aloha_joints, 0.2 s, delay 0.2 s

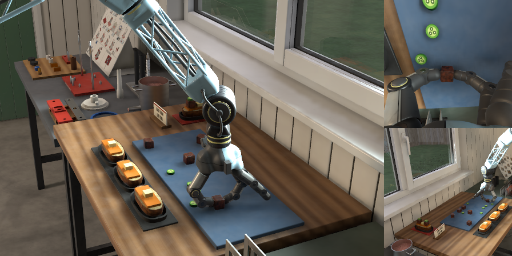R joints 11 59 -12 84 17 37 -21, 788 -251 24, 2 0 -100, 99 -17 2, 25, tips 0 -27 158, 30 125 157, 0 21 160, -30 124 157. Torso joints 574. Base. Camera 126 -1288 800, 44 79 -42, 87 -49 0
[0.199, 1.031, -0.208, 1.465, 0.300, 0.654, -0.372, 0.16, 0.000, -0.027, 0.158, 0.030, 0.125, 0.157, 0.000, 0.021, 0.160, -0.030, 0.124, 0.157, 0.574, 0.000, 0.000, 0.000]

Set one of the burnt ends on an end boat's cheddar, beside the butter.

[0.196, 1.007, -0.210, 1.483, 0.296, 0.660, -0.371, 0.05, 0.000, -0.023, 0.157, 0.030, 0.112, 0.167, 0.000, 0.015, 0.159, -0.030, 0.111, 0.167, 0.574, 0.000, 0.000, 0.000]
